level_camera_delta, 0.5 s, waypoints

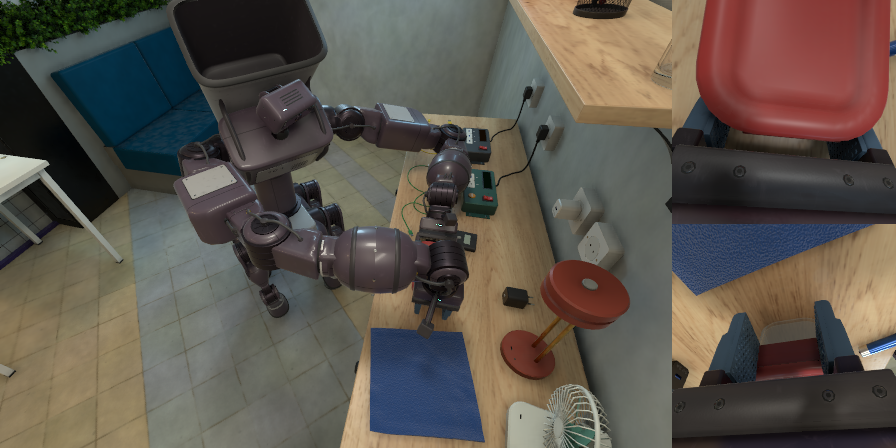R 177 634 360, 1 100 6, -96 0 27, 49. L 221 660 522, -22 62 -76, -96 0 28, 77. Camera 683, -4 70 71, 100 6 0

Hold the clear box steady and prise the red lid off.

R500471500500500500495 L500500500500500500494
